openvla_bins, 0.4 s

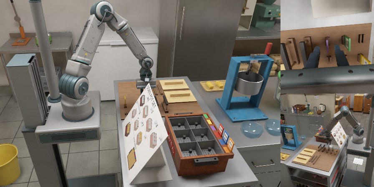R 34 29 1379, 1 92 40, -99 6 -12, 34. Base. Camera 859, 1 -85 -52

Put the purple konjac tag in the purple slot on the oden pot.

127 152 143 128 128 128 79 128 128 128
